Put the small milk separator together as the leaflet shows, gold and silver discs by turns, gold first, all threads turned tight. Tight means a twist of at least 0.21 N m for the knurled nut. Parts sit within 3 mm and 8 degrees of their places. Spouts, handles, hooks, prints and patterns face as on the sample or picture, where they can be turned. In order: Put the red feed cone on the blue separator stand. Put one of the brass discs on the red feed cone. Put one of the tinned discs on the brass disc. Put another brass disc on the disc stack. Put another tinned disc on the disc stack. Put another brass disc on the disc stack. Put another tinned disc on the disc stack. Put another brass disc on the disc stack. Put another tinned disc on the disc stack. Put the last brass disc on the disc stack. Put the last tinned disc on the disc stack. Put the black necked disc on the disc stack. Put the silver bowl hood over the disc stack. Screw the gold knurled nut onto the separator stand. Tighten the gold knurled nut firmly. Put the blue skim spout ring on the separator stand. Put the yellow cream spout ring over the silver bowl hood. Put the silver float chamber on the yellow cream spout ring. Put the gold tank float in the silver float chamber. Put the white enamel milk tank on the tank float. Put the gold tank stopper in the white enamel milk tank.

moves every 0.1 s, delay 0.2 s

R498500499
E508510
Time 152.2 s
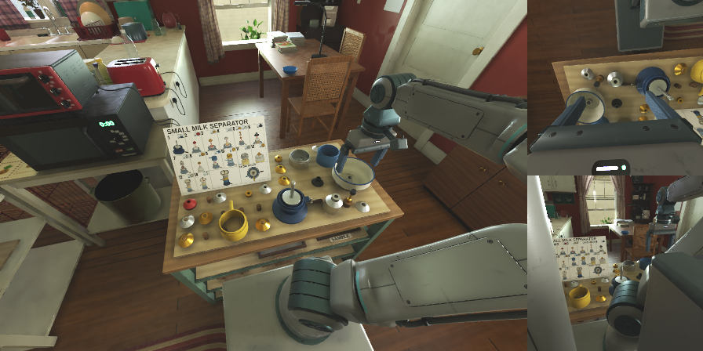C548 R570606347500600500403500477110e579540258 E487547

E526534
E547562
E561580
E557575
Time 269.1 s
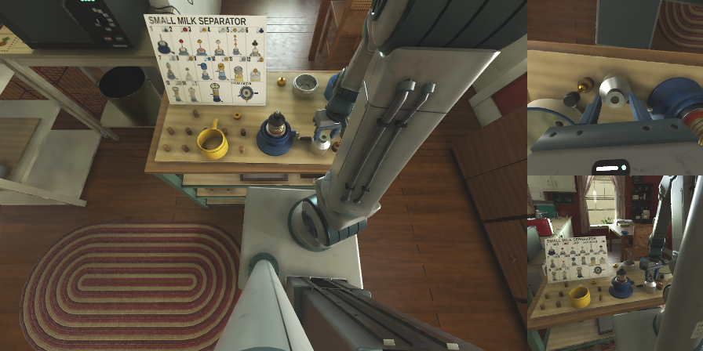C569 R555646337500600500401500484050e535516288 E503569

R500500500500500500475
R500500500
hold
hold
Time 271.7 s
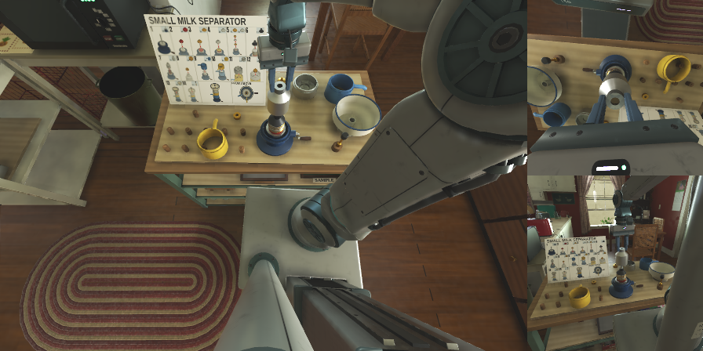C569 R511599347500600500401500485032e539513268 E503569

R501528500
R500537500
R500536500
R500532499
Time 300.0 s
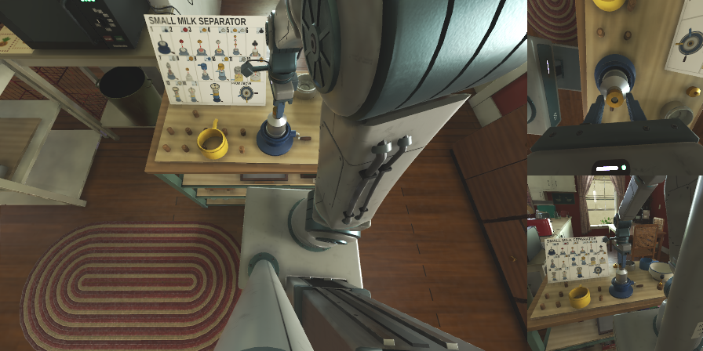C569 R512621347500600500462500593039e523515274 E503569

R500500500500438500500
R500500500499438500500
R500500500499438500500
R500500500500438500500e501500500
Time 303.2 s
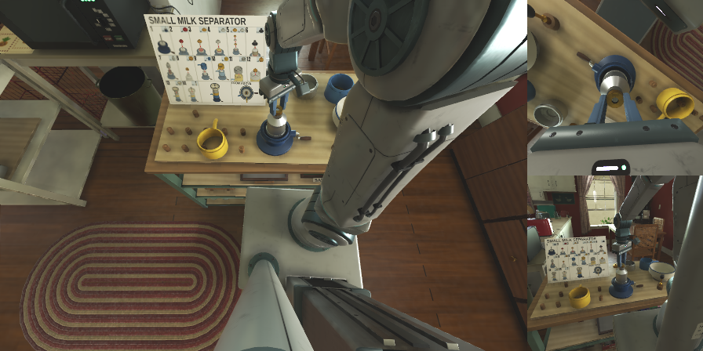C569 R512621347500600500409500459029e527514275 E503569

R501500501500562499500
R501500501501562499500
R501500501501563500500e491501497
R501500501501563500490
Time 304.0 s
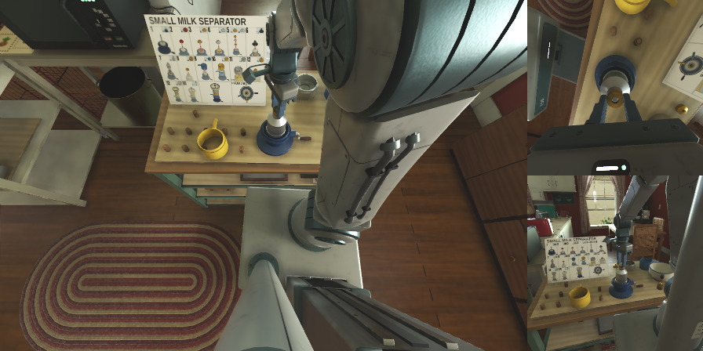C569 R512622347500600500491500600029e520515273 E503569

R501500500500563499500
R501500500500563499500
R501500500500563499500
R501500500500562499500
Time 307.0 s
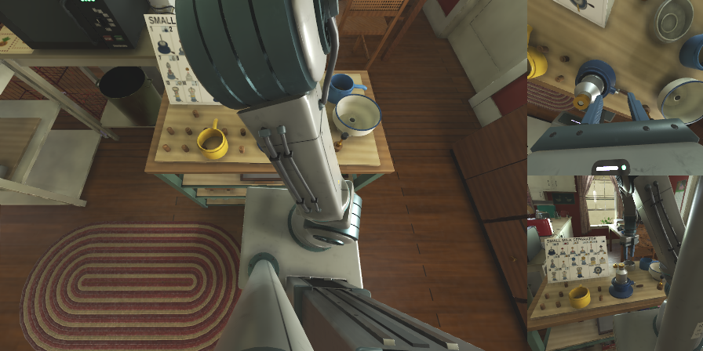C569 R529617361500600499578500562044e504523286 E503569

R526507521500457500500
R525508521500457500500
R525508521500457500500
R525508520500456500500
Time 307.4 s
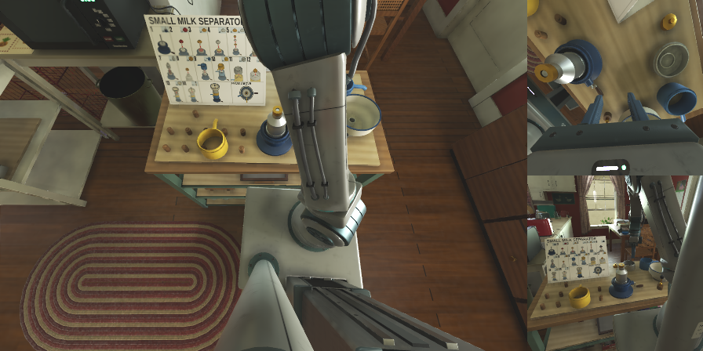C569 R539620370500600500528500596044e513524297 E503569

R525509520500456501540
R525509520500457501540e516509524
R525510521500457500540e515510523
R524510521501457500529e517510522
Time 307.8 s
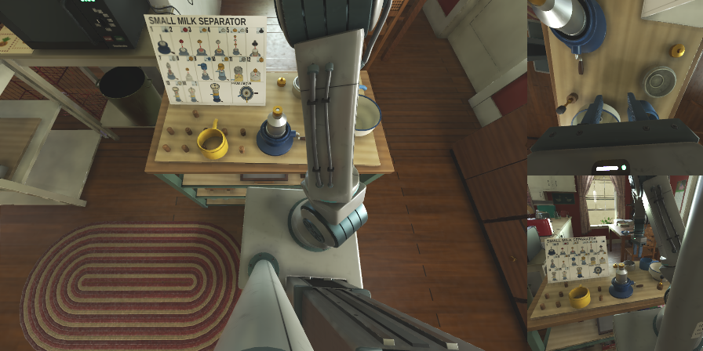C569 R550623379500600499466501594065e520527307 E503569

R525510520500457500500
R525511520500457500500
R524511520500457500500
R524512520500457501500
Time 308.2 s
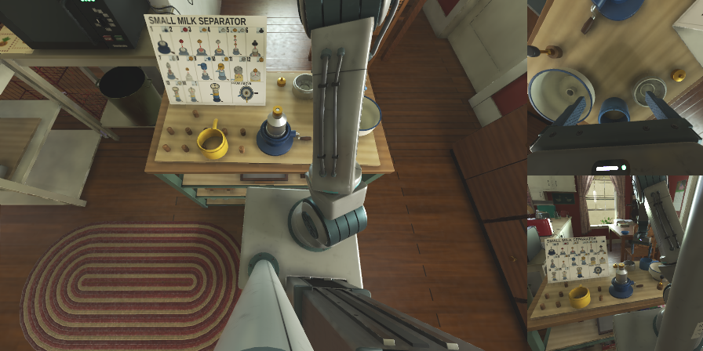C569 R560628388500600499418501557110e528531317 E503569

R524512520500457501500
R524514520500457500500
R523514519500457500500
R522515519500456500500
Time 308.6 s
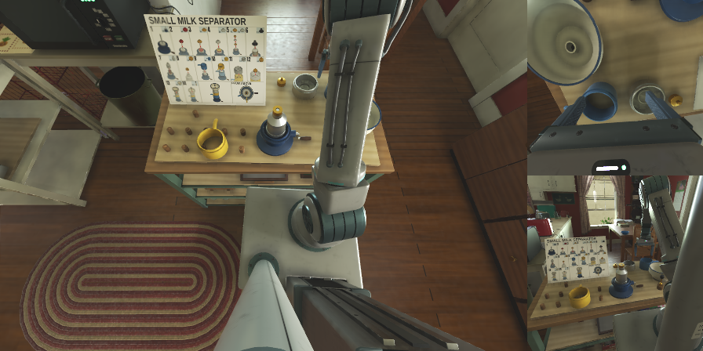C569 R570633396500600499400500498110e538537325 E503569

R522517518501459500500e521518517
R518519515501472500500
R513520512500486500500
R508513507500495500500
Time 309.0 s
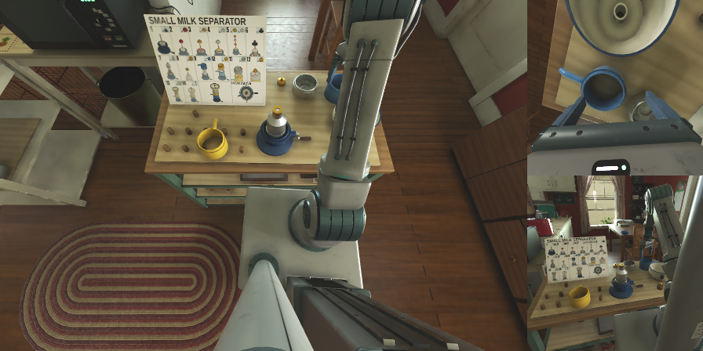C569 R580640404500600500418500443110e547544332 E503569

hold
hold
hold
hold
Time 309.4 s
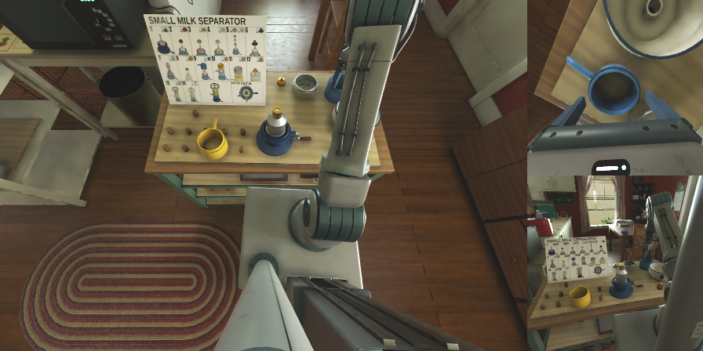C569 R582644406500600500423500437110e549547334 E503569

R501508500
R501515500
R501514501
R500507500
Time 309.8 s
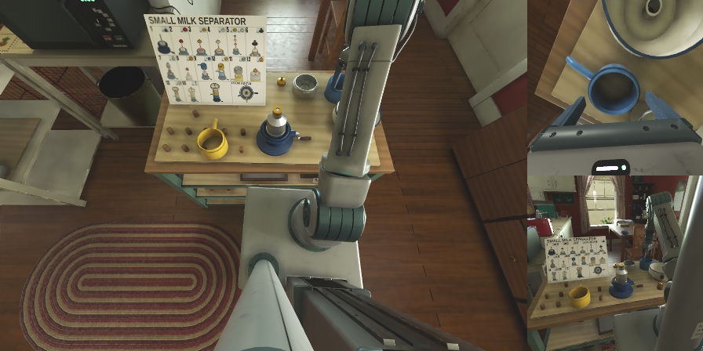C569 R582647406500600500423500437110e549548335 E503569

hold
hold
hold
R500500500500500500483
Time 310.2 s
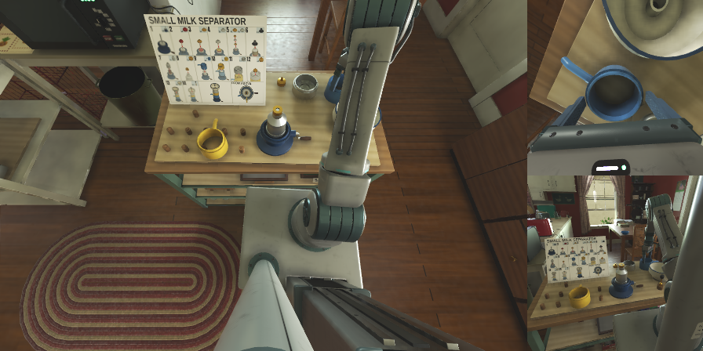C569 R582649406500600500423500437110e550549335 E503569

hold
hold
hold
hold
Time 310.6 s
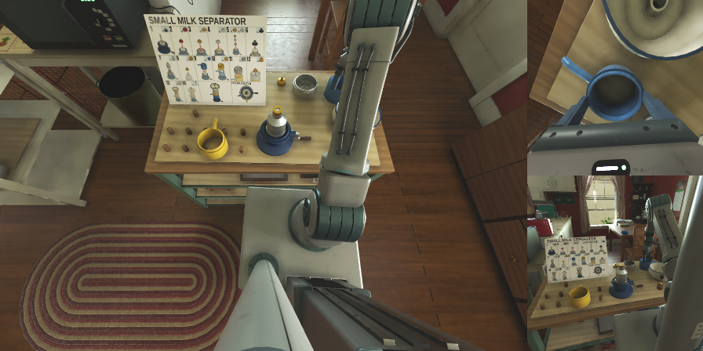C569 R582649406500600500423500437099e550549335 E503569

R500500501500500500492
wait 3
R500483499
R498466497500502500500
R493452493500510500500
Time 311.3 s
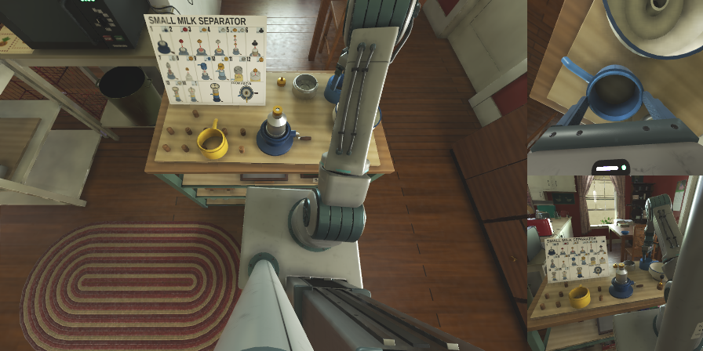C569 R582649406500600500422500437099e549548335 E503569

R487449490500519500500
R482450485500530500500
R477454480500539500500
R472459476500544500500
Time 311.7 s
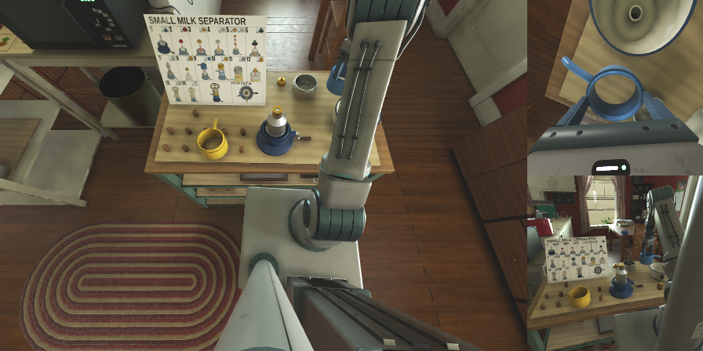C569 R579629403500600500412500453099e544538326 E503569

R468463474500545500500e472476469
R465468471500545500500
R463473470500545500500
R463477468500545500500
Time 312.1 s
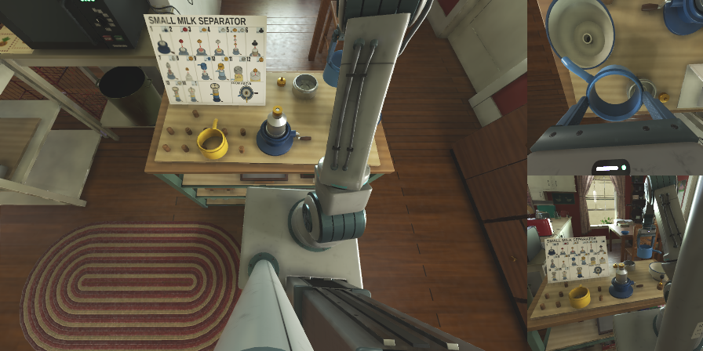C569 R565611392500600501402500521099e533528313 E503569

R462479468499545500500
R460482467499544500500
R459486466500544500500
R459489465500545500500
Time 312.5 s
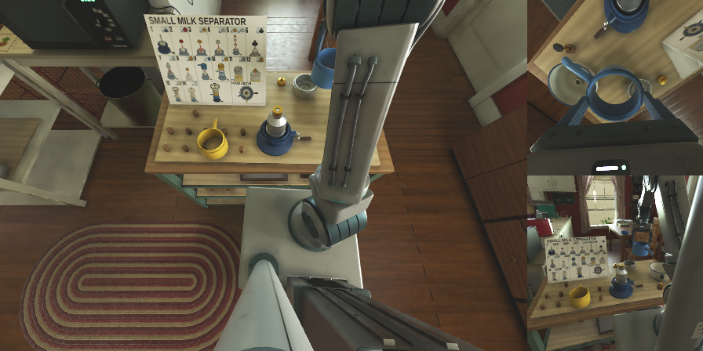C569 R549602378500600500435500576099e527520296 E503569

R459490465500545500500
R458493466500545500500
R458495465500545500500
R458498465500545500500
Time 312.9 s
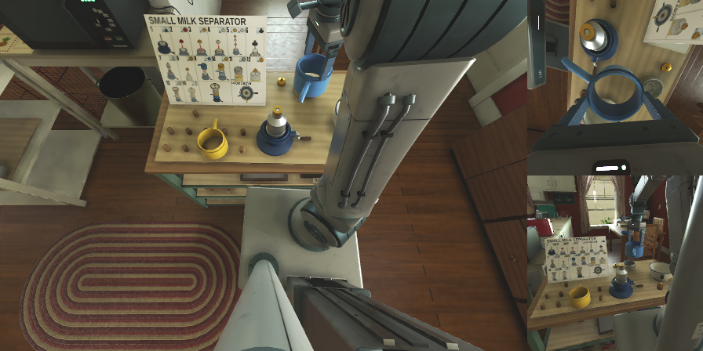C569 R534598365500600500485500599099e531514279 E503569

R460502467500543500500
R467507472499529500500
R475509479499513501500
R487506490500504501500
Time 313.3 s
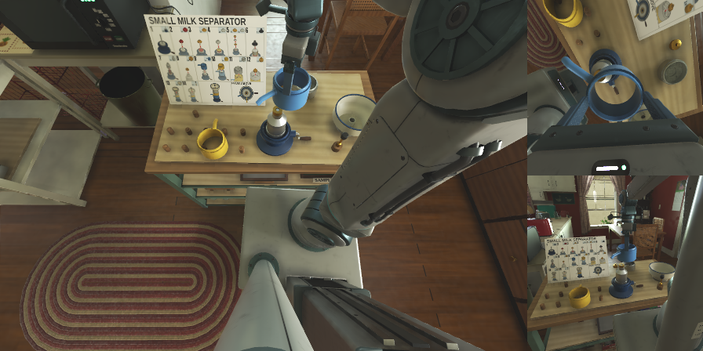C569 R517599351501600500545499589099e539513270 E503569

R495502497
R500500500
hold
hold
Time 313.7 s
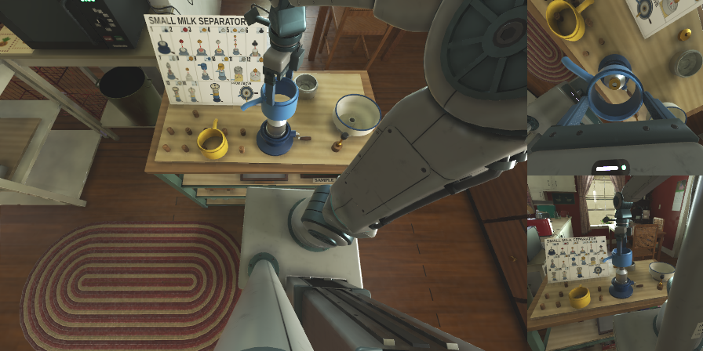C569 R512601347500600500550500586099e540513269 E503569

R499513499
R498527499
R498539500
R500543500
R501544499
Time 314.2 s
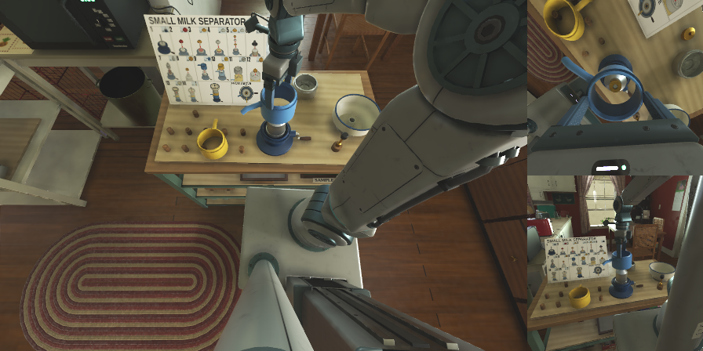C569 R511608347500600500550500586099e535513271 E503569

R500541499e471506516
R500532499e475506514
R500521500
R501511500
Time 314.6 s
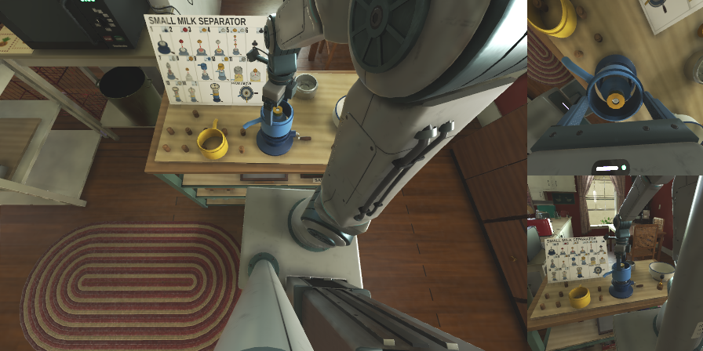C569 R511626347500600500550500586099e524515278 E503569

R500505500
hold
R500500500500500500511
hold
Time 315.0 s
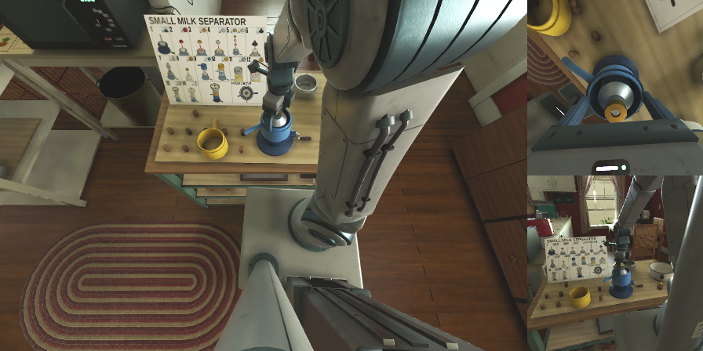C569 R511631347500600500550500586099e522516280 E503569

hold
hold
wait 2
R498489500
R495479499500498500500
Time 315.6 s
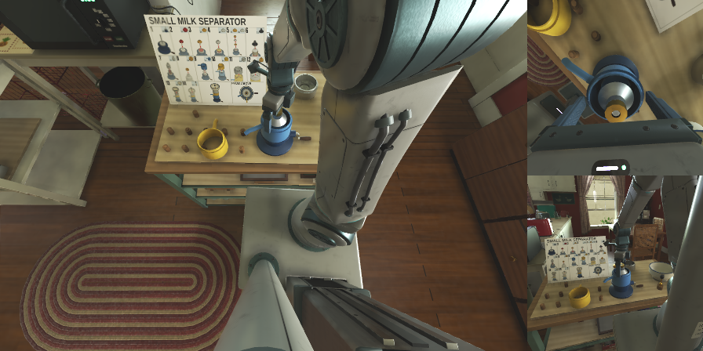C569 R511631347500600500550500586110e522516280 E503569

R488479497500488500500
R481487497500477500500
R476494497499467500500
R476498496499461500500
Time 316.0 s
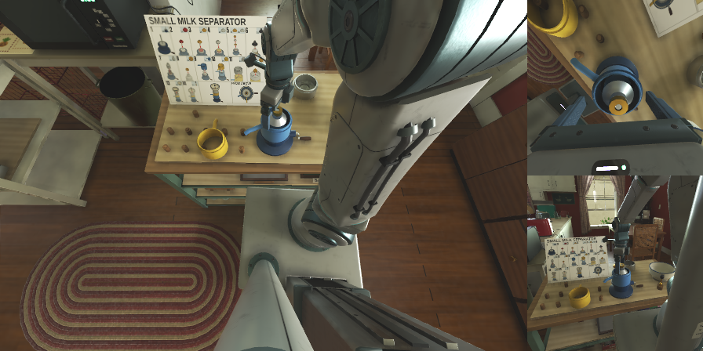C569 R506624346500600500535500594110e526515276 E503569

R477500496500458500500
R478501496500457500500
R478502497500457500500
R477503497500457501500
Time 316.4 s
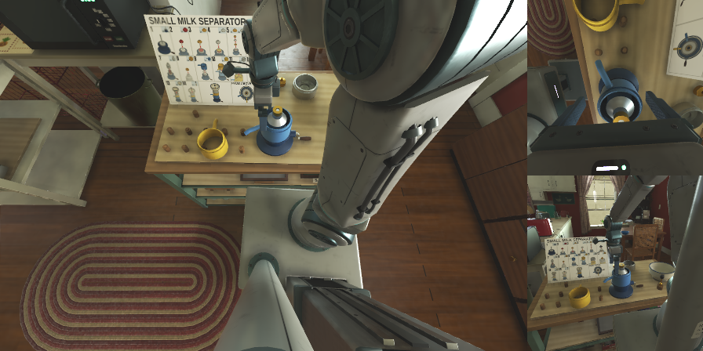C569 R496623344500600500477500597110e524515277 E503569

R477503496500457501500
R478504496500458500500
R478505497500458500500
R477505497499457500500
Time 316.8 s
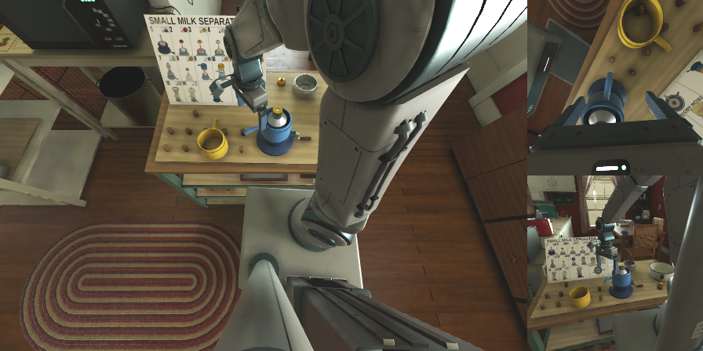C569 R488624343500600500430500572110e521516278 E503569

R478505496499457500500
R478506496500457500500
R478507497500457501500e489504504
R478508496500457500500
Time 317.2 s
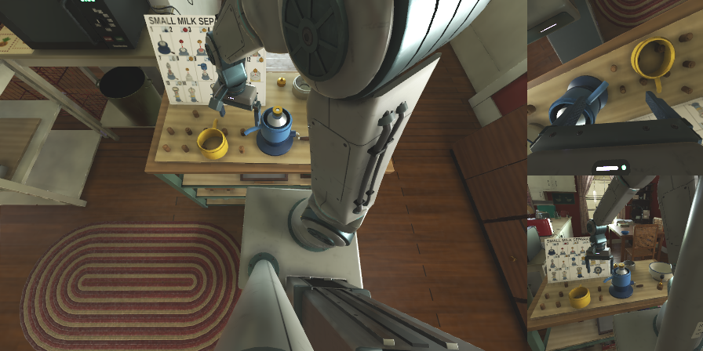C569 R478627341500600500401500510110e517517281 E503569

R478508496500457500500
R479508497499457500500
R480509497499458500500
R479510496500458500500
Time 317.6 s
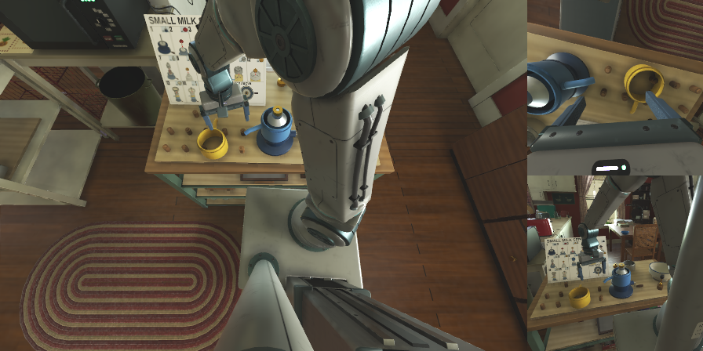C569 R470630340500600500410500457110e512519284 E503569

R479510496500457501500
R480511497500457501500
R481513497500457500500
R482514497500457500500
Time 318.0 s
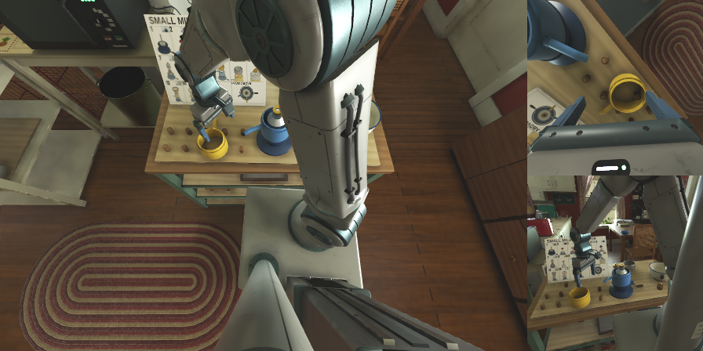C569 R461634338500600500451500413110e509522288 E503569

R483515497499457500500
R485517498500459500500
R489519498500470500500e488509510
R492520498500482500500
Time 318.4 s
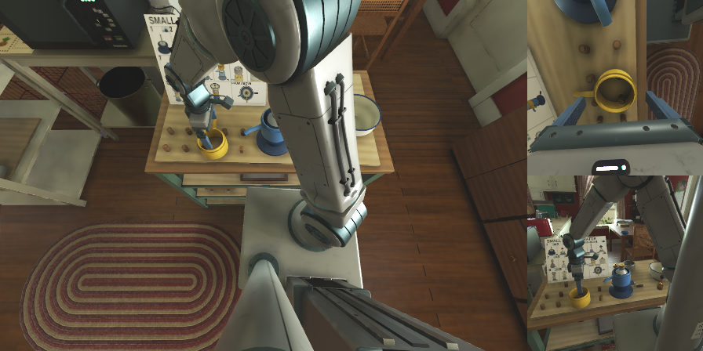C569 R453640337500600500511500401110e505526294 E503569

R496513499500492500500
hold
hold
hold
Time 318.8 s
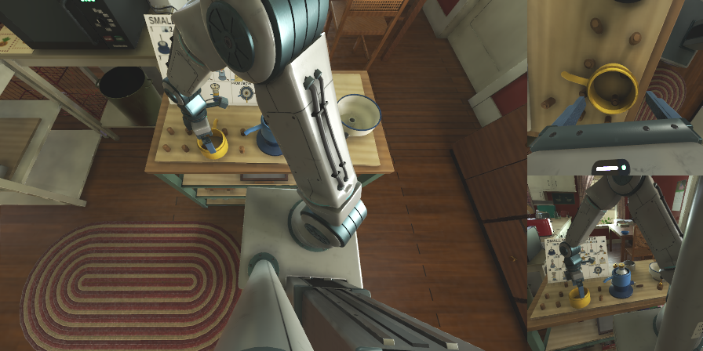C569 R450647336500600500535500406110e501528296 E503569

hold
R502508503
R503515505
R502514504
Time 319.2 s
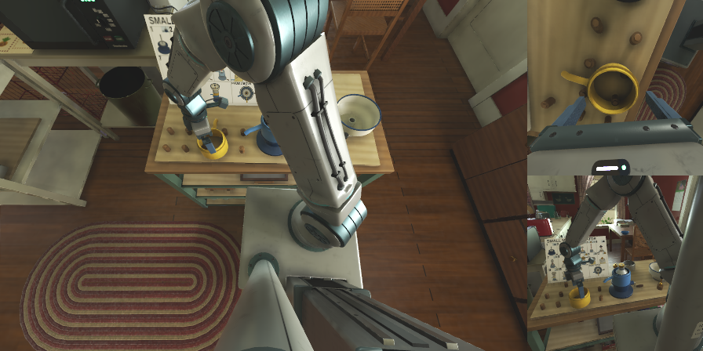C569 R451649337500600500534500406110e501529297 E503569

R501506501
hold
hold
R500500500500500500483
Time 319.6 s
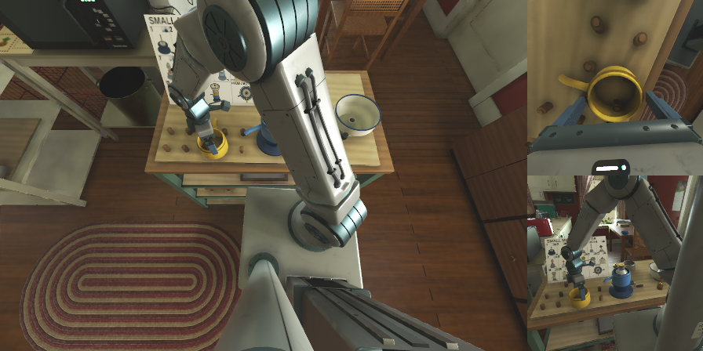C569 R451652338500600500534500406110e500530299 E503569

R500500500
hold
hold
R500500500500500500492
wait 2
R500485500
R500469500
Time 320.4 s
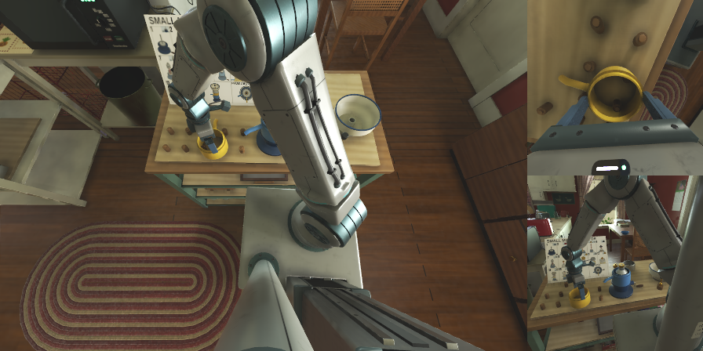C569 R451652338500600500534500406099e500530299 E503569

R503456500
R506453501500503500500
R510458502500517500500
R514466502500532500500
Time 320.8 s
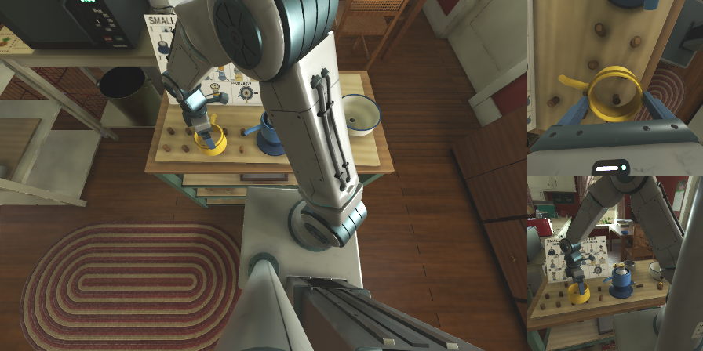C569 R452638338500600500534500406099e507524293 E503569

R516472503500540500500
R519474503500542500500
R521476503500542500500
R522477503501542500500
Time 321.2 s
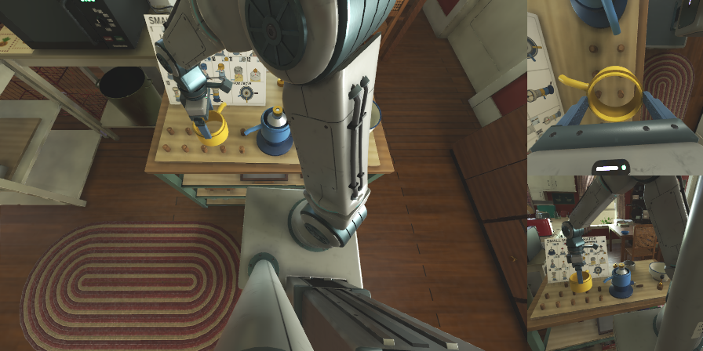C569 R459623339500600500482500402099e514520286 E503569

R524478504501542500500
R526479504500542500500
R527481504500543500500
R527483504500543500500
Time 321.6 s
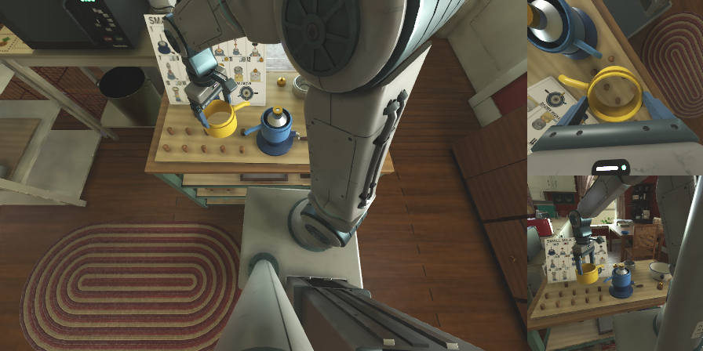C569 R469614341500600500429500430099e521516280 E503569

R527484504500542500500
R529485504500542500500
R530486505500542499500
R530487505500542499500
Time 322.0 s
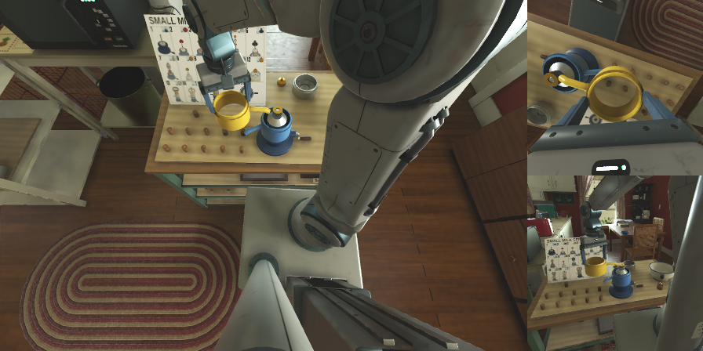C569 R480607342499600500401499484099e528514275 E503569

R530489505500542500500
R530490504500542500500
R531491504500542500500
R531493505500542499500
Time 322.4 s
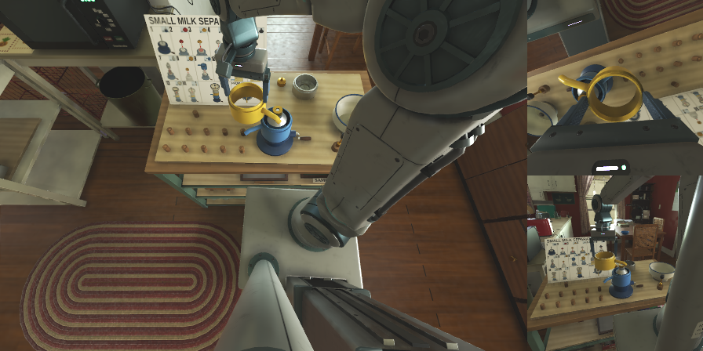C569 R491603344500600500407500537099e533513272 E503569

R532496505500543499500
R531499505500540500500
R527506504501529500500
R520511502500516500500
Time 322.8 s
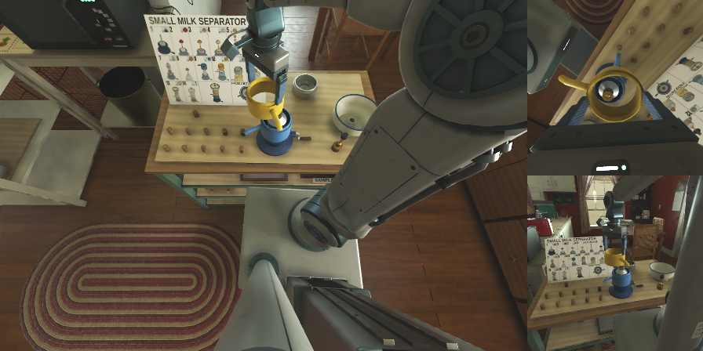C569 R504600346500600500445500584099e537513269 E503569

R511509501500506499500
hold
R500499500500500500500
hold
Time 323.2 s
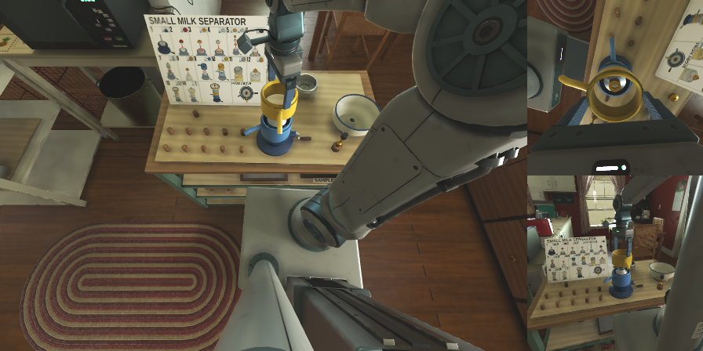C569 R512604347500600500464500593099e538513269 E503569

hold
R500500500
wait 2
R499508499
R498518499
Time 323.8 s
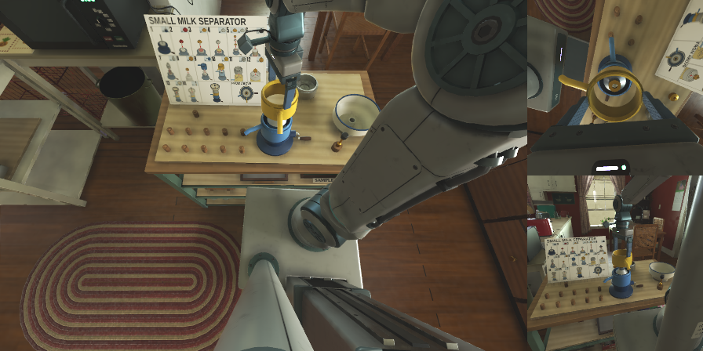C569 R511604347500600500464500593099e538513269 E503569

R498526499
R499528499
R500523499
R500516500
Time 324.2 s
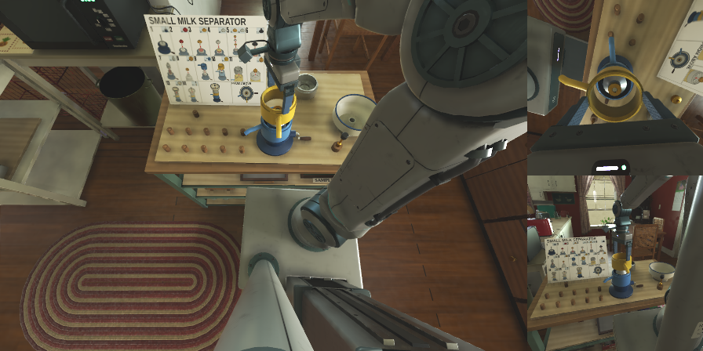C569 R511613347500600500465500593099e535513273 E503569

R501509500
R500504500
hold
R500500500500500500510
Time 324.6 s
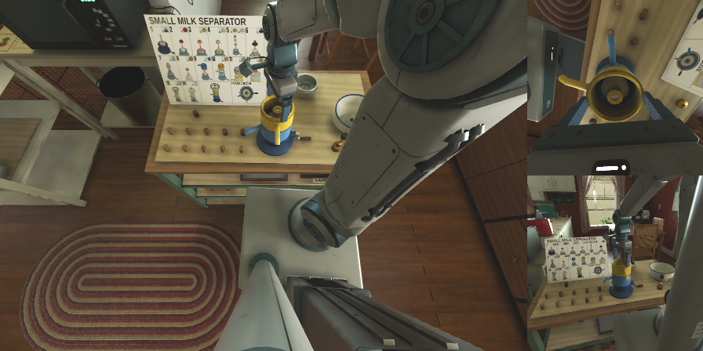C569 R511618347500600500464500593099e534514275 E503569

hold
hold
hold
hold
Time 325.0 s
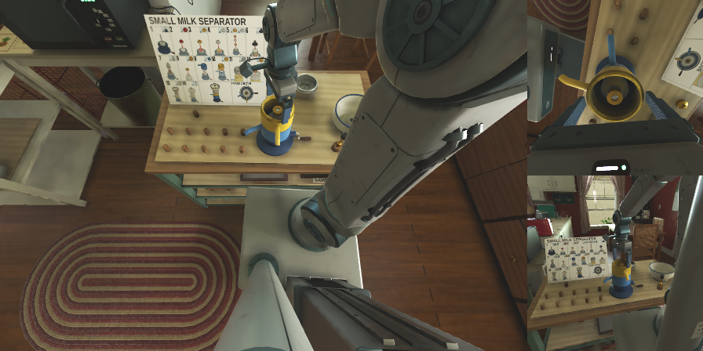C569 R511618347500600500464500593109e534514275 E503569

hold
R501489502
R504480507500499500500
R512482521500494500500
R520492536500489500500e486505521
R525503546500484500500
